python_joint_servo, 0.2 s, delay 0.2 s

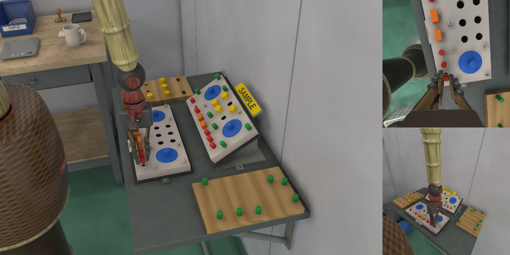R joints -14 19 52 102 -2 7 -77, 413 94 72, -1 -1 -100, 100 4 -1, 14. Torso joints 430. Base. Camera 547 -825 848, 2 80 -60, 100 -6 -4
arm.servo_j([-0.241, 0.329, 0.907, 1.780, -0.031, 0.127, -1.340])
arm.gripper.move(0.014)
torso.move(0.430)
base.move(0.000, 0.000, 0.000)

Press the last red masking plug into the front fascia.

arm.servo_j([-0.238, 0.341, 0.907, 1.771, -0.011, 0.127, -1.361])
arm.gripper.move(0.000)
